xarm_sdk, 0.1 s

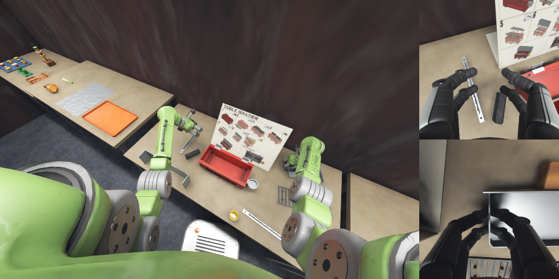R 555 -404 4, 1 0 -100, 0 -100 0, 0, tips 18 -5 145, 18 7 146, -18 6 145, -18 -6 145. L 633 193 160, 44 -38 -82, -65 -76 1, 43, tips 19 30 146, 18 -29 147, -18 -29 147, -18 29 147. Base. Camera 106 13 820, 57 11 -81, 18 -98 0
right.set_servo_cartesian([555.3, -404.2, 3.5, -179.8, -0.4, -0.1])
right.set_gripper_position(0)
right.move_thumb(18.5, -5.1, 145.5)
right.move_index(18.4, 6.7, 145.9)
right.move_middle(-18.4, 6.1, 145.4)
right.move_ring(-18.4, -5.8, 145.2)
left.set_servo_cartesian([632.6, 192.5, 160.3, 179.6, -35.1, -40.1])
left.set_gripper_position(289)
left.move_thumb(18.8, 29.6, 146.2)
left.move_index(18.4, -29.3, 146.8)
left.move_middle(-18.4, -29.3, 147.0)
left.move_ring(-18.4, 29.4, 146.8)
base.move(0.0, 0.0, 0.0)

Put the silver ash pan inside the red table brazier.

right.set_servo_cartesian([539.9, -407.5, 3.6, -179.9, 0.0, 8.5])
right.set_gripper_position(4)
right.move_thumb(18.4, 27.7, 121.1)
right.move_index(18.4, -39.1, 107.2)
right.move_middle(-18.4, -36.8, 108.5)
right.move_ring(-18.4, 37.5, 108.1)
left.set_servo_cartesian([632.7, 192.5, 160.4, 179.6, -35.1, -40.1])
left.set_gripper_position(287)
left.move_thumb(18.8, 29.7, 146.2)
left.move_index(18.4, -29.2, 146.9)
left.move_middle(-18.4, -29.2, 147.0)
left.move_ring(-18.4, 29.3, 146.9)
base.move(0.1, 0.1, 0.0)
